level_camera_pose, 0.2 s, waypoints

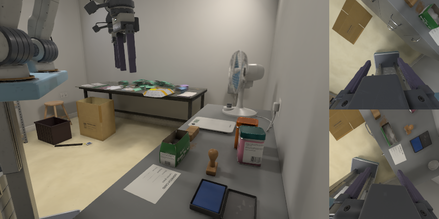R -109 28 563, 5 100 2, 48 0 -88, 80. L -213 34 877, 0 100 0, 32 0 -95, 80. Camera 351, 0 27 96, 100 0 0
R473507391505600502548500412080 L447508469500600500532500405080

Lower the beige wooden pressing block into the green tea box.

R484513401508600506557500418080
